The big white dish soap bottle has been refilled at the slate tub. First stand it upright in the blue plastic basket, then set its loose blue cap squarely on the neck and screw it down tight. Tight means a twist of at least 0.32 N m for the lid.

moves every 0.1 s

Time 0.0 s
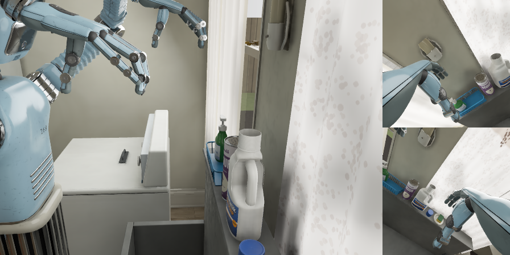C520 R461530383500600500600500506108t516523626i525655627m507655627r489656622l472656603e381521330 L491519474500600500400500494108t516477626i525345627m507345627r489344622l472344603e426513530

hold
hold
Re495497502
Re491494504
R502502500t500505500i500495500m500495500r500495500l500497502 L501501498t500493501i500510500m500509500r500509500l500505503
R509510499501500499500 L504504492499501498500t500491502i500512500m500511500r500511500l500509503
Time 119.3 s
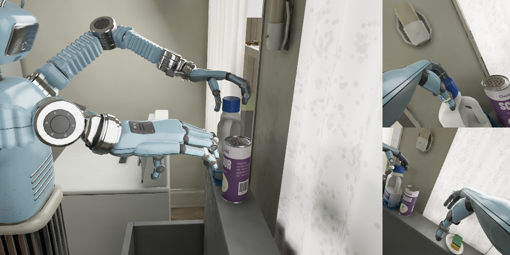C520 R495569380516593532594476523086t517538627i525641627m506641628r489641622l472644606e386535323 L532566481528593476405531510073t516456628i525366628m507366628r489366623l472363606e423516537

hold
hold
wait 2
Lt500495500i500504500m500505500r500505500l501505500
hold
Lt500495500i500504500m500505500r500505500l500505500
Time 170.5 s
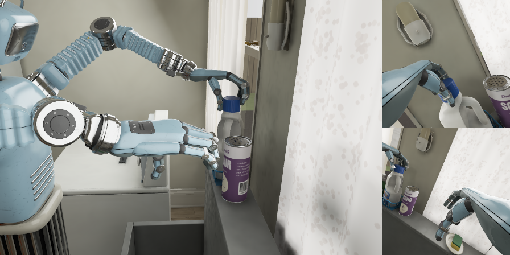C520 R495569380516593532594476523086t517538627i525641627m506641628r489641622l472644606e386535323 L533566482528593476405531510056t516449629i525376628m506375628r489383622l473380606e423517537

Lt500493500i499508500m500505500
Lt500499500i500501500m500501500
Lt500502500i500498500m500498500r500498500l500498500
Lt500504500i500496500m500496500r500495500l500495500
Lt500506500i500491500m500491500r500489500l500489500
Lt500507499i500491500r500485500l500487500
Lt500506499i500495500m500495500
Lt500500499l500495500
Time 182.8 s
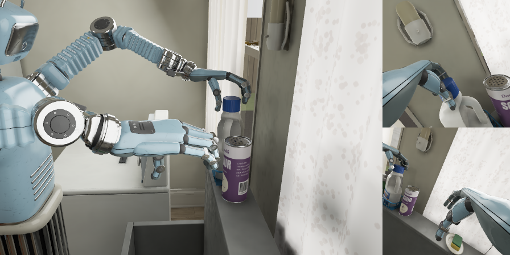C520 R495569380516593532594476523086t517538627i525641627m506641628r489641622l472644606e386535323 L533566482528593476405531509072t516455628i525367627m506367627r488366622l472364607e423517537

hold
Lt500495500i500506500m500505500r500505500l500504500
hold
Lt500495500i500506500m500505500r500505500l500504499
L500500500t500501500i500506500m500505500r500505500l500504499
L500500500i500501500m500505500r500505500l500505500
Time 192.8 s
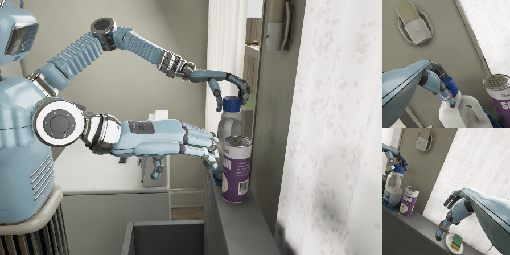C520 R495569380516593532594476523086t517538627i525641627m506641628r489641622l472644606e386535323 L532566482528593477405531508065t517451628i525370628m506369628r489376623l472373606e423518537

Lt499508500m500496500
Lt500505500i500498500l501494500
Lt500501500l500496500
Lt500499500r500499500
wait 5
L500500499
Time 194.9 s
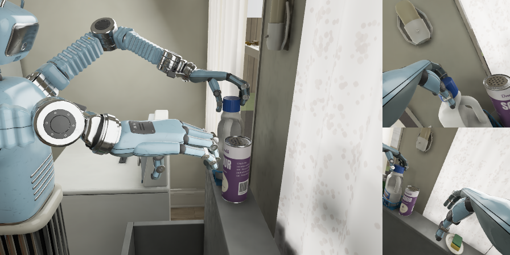C520 R496569380516593532594476523086t517538627i525641627m507641628r489641622l472644606e386535323 L533567482528593477405531509062t516453628i525375628m506374627r489378622l473375606e423518537

Lt500489500i499507499m500503499
Lt500483500i499511500m500506500
hold
Lt501486499i499514499m500509499r500502500l500503500
hold
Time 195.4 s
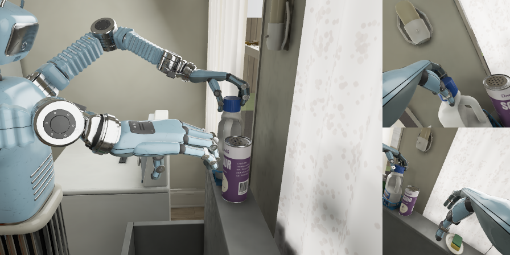C520 R495569380516593532594476523086t517538627i525641627m506641628r489641622l472644606e386535323 L533567482528593477405531509055t516447628i525375628m506374627r489380623l473377606e423518537

hold
hold
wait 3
L499499502
hold
hold
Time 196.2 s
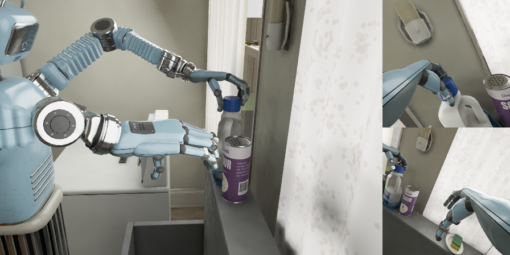C520 R496569380516593532594476523086t517538627i525641627m506641628r489641622l472644606e386535323 L533567482528593477405531509056t516447628i525376628m506374627r489381623l473379606e423518538

Lt500489500i499511499m500507499
Lt500496500i500504500m500503500
Lt500501500i500499500m500499500r500499500l500499500
Lt500503500i500497500m500497500r500497500l500497500
Lt500505500i500495500m500495500r500494500l500494500
L500500500t500507500i500492500m500493500r500486500l500489500
Lt500507500m500495500
Lt500503500i500497500m500498500l500494500
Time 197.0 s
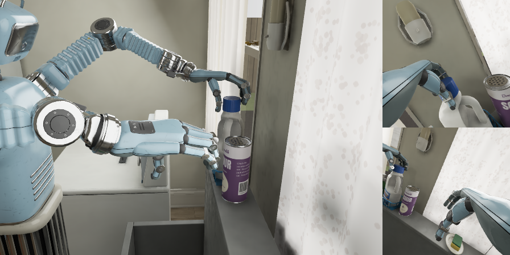C520 R495569380516593532594476523086t517538627i525641627m506641628r489641622l472644606e386535323 L533566482528593477405531508072t516455628i525367628m506367628r489368623l472368607e423518537

Ll500495500
L499500500
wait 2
Lt500498500i500504500m500504500r500504500l500504500
Lt500497500m500505500r500505500
Li500504500m500505500r500505500l500504500
Lt500497500i500504500m500505500r500505500l500504500
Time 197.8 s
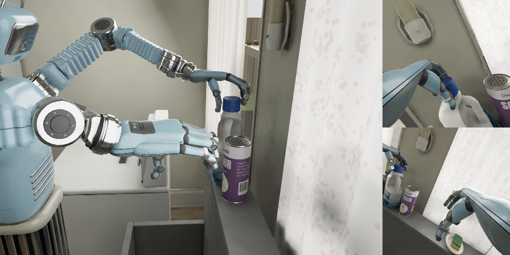C520 R495569380516593532594476523086t517538627i525641627m506641628r489641622l472644606e386535323 L533567482528593477405531509067t516454628i525370628m506371628r489371623l472367607e423518537

Lt500497500i500504500m500505500r500505500l500504500
Lt500497500i500504500m500505500r500505500l500504500
Lt500500499i500505500m500500499r500505500l500504500
Lt500502500i500505500r500505500l500504500
Lt500498500i500501500m500501500r500503500l500504500
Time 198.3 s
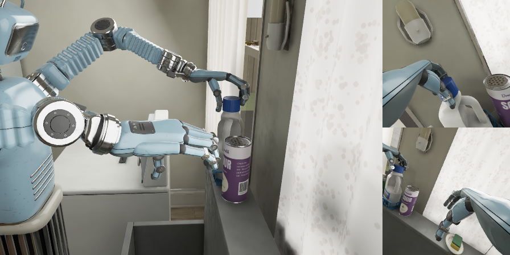C520 R495569380516593532594476523086t517538627i525641627m506641628r489641622l472644606e386535323 L533567482528593477405531509062t516453628i525375628m506374627r489378622l472374607e423518537

Lt500491501i499504500m500504500r500501500
Lt501484500i499508499m500506499
Lt501484500i499511499m500507499
Lt501485499i499512499m500509499r500501500l500502500
L500499500500501500500t500486499i499513499r500502500
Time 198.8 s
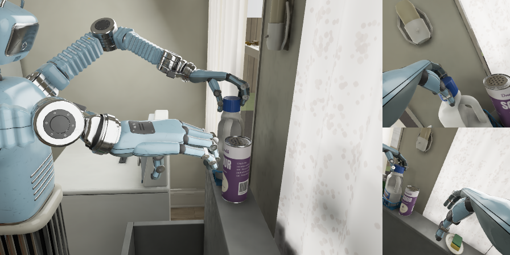C520 R495569380516593532594476523086t517538627i525641627m506641628r489641622l472644606e386535323 L533567482528593477405531509055t516447629i525375628m506374627r489380623l472377607e423518537

hold
hold
Lt500489499i499511499m500508499
L499500501t500496500i500504500m500503500
Lt500501500i500499500m500499500r500499500l500499500
Lt500503500i500497500m500497500r500496500l500497500
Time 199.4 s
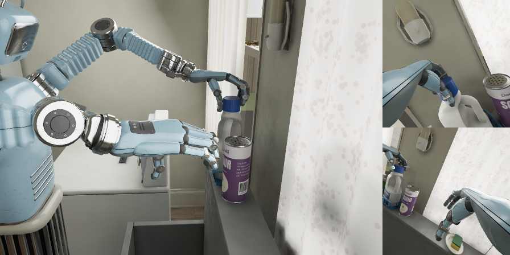C520 R495569380516593532594476523086t517538627i525641627m506641628r489641622l472644606e386535323 L532567482528593476405531509058t516448628i525374628m506373627r489381623l472378607e423518538

L500500500t500504500i500495500m500495500r500494500l500494500
Lt500507500i500493500m500493500r500486500l500488500
Lt500507500m500495500
Lt500504500i500497500m500498500l500493499
hold
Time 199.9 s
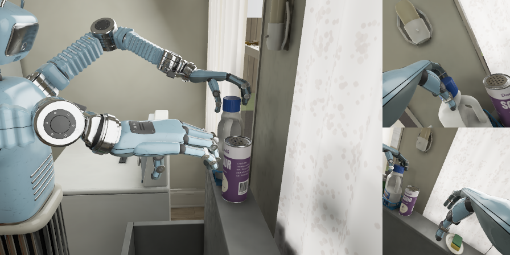C520 R496569380516593532594476523086t517538627i525641627m507641628r489641622l472644606e386535323 L533567482528593476405531509073t516456628i525366628m506366627r489366623l472365606e423518537

Lt500499500
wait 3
Lt500498500i500504500m500505500r500504500l501505500
Lr500505500
Lt500497500i500505500m500505500r500505500l500505500
Lt500497500i500505500m500505500r500505500l500505500
Li500505500m500505500r500505500l500505500
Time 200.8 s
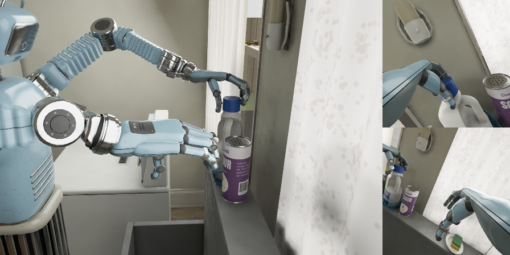C520 R495569380516593532594476523086t517538627i525641627m506641628r489641622l472644606e386535323 L533567482528593476405531509064t516453628i525372628m506372627r489372623l472370606e423518537

Lt500497500i500505500m500505500r500505500l500506500
Lt500502500i500505500m500499500r500505500l500505500
Lt500499500i499501500m500501500l500502500
Lt500492500i499505500m500503500
Lt500485500i499509499m500506499
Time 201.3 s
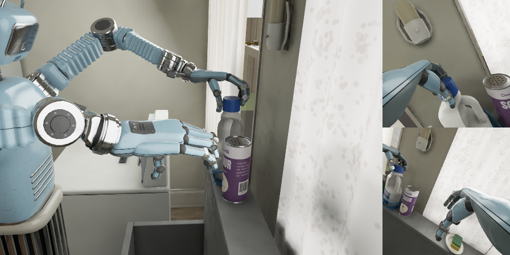C520 R496569380516593532594476523086t517538627i525641627m507641628r489641622l472644606e386535323 L533567482528593476405531510058t516450628i525376628m506375627r489379623l472376606e423518537

Lt501484500i499511499m500506499
Lt501485499i499513499m500509499r500503500l500502500
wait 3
Lt500489500i499511499m500507499
Lt500496500i500504500m500503500
Lt500501500i500499500m500499500r500499500l500499500
Lt500503500i500497500m500497500r500497500l500497500
Lt500505500i500495500m500495500r500494500l500494500
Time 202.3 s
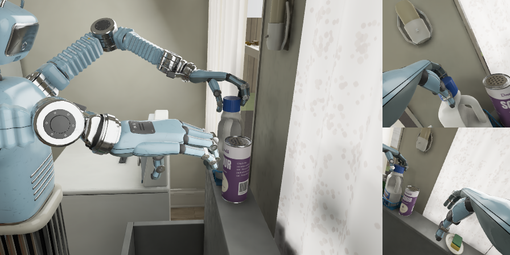C520 R495569380516593532594476523086t517538627i525641627m506641628r489641622l472644606e386535323 L533567482528593476405531509061t516450628i525373628m506372627r489379623l472376606e423518538

Lt500507500i500492500m500493500r500486500l500489500
Lt500507500m500495500
Lt500503500i500497500
Ll500496500
Lt500498500
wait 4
Lt500497500i500504500m500505500r500504500l500505500
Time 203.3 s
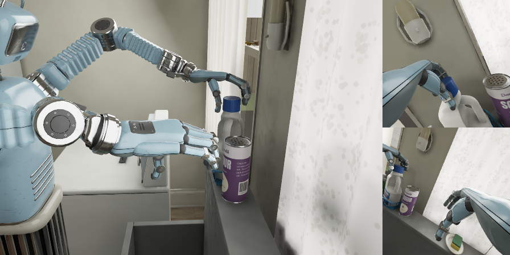C520 R495569380516593532594476523086t517538627i525641627m506641628r489641622l472644606e386535323 L533567482528593476405531509072t516455628i525366628m506366627r489366623l472363606e423518537

Lr500505500
Lt500497500i500505500m500505500r500505500l500505500
Lt500497500i500505500m500505500r500505500l500505500
Lt500497500i500505500m500505500r500505500l500505500
Lt500497500i500505500m500505500r500505500l500505500
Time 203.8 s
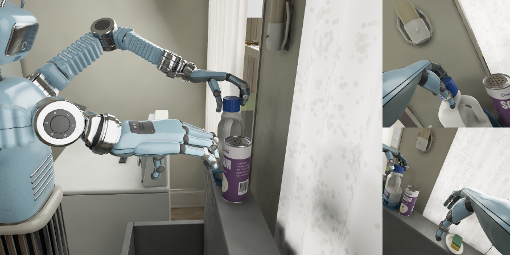C520 R495569380516593532594476523086t517538627i525641627m506641628r489641622l472644606e386535323 L533567482528593476405531509061t516451628i525374628m506374628r489374623l472372606e423518537

Lt500502500i499500500m500499500r500505500l500505500
Lt500496500i499503500m500501500l500503500
Lt500489500i499507500m500504499
Lt501483500i500511499m500507499
Li500511499
